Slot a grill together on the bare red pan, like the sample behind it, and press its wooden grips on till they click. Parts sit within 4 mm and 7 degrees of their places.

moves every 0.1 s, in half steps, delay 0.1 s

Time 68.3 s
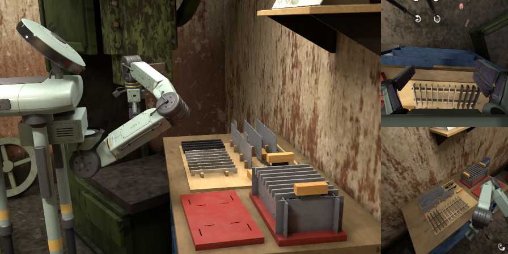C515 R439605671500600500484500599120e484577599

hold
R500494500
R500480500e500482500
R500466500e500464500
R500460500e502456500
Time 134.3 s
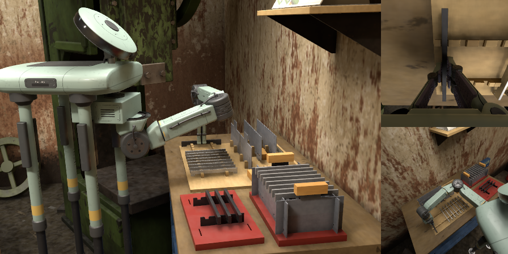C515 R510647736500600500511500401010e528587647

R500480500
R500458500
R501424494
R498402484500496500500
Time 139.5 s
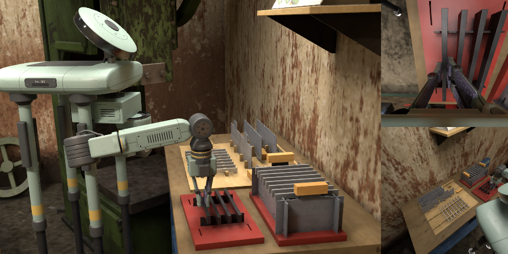C515 R507641548501600500599499515010e418594540

R498508500
R500508500
R502506500
hold
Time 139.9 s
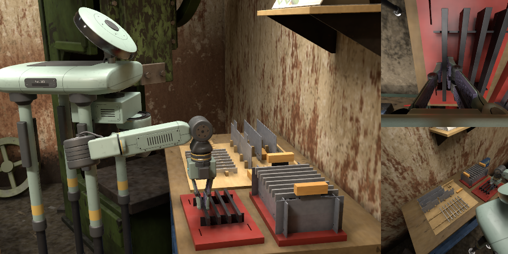C515 R507643548500600500599499515010e418595540

hold
R500498500
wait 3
R500500500500500500510
hold
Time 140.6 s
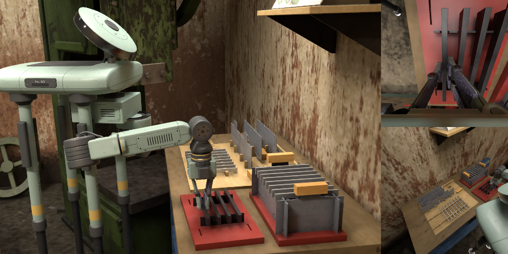C515 R507643548501600500599499515010e417595540

hold
hold
R500494500
R500480500
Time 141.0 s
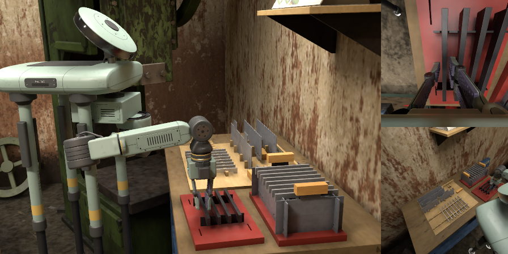C515 R507642548501600500599499515020e417595540

R503456505
R508428519
R515416540500500500503
R525426566
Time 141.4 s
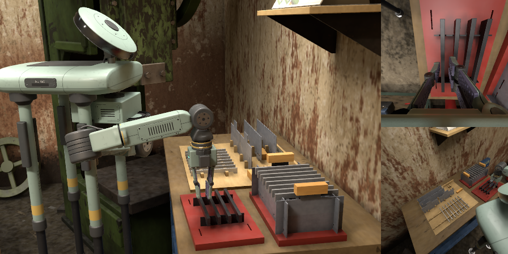C515 R509629552501600500599499515021e421587541

R534446587
R538466598
R540478604e563452508
R540486604502502500500e573468504
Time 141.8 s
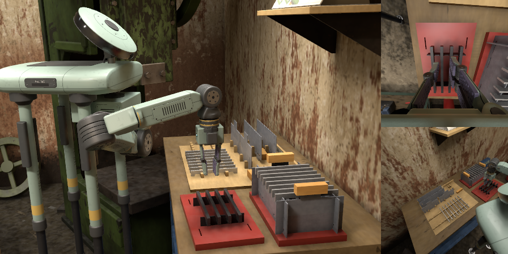C515 R516620572501600500599499515023e433577542

R540490604e587492497
R542492603e591488504
R542492603e593482514
R542490605e604492516
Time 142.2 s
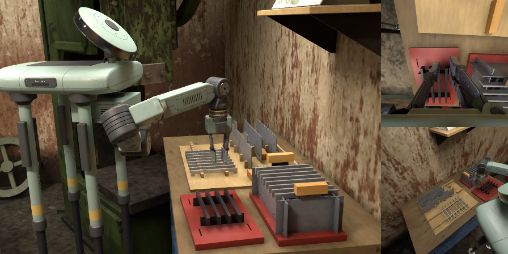C515 R524618591501600500599499514023e447575542

R542490603502502500500e609500521
R542492605e613502528
R540492606e613502538
R542490605e613506546
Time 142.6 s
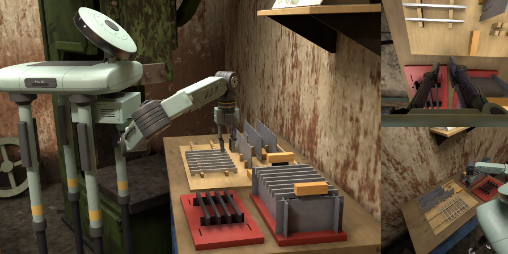C515 R533616614500600500599500514023e470573547

R541490601e599494558
R542490603500502500500e593492565
R540490606e596502573
R540490604e586502575
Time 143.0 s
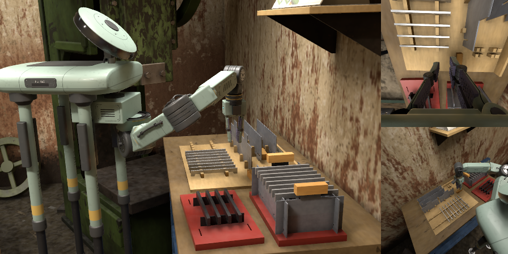C515 R543614639500600500599500513023e498572563

R542490605
R542490603e573504586
R542490605e572514592
R542492603502502498500e558506594
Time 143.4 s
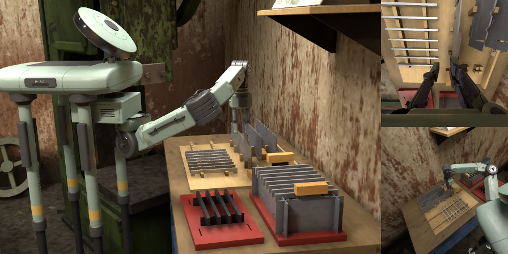C515 R550612659500600500599500513023e510572577

R540490604
R540490606
R542494603
R544498605502500500500
